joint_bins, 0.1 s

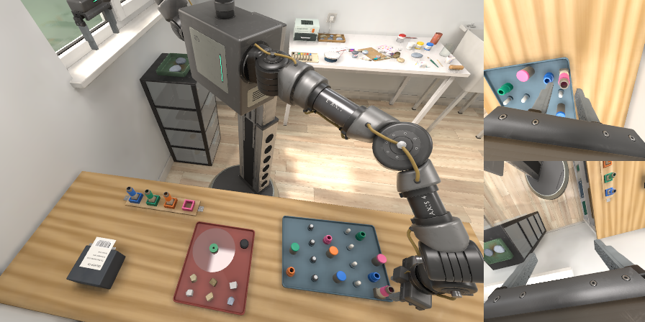R joints 159 25 -121 116 -74 54 -139, 391 -228 1351, 1 -9 -100, 79 61 -5, 110. L joints 80 95 -125 45 -55 31 -18, 117 865 919, 0 -1 -100, 93 38 0, 43. Torso joints 825. Base. Camera 522 675 1646, -39 -50 -78, -78 63 -2

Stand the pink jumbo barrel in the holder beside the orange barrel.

128 128 128 128 128 128 128 255 127 127 126 128 131 130 130 99 128 128 128 128
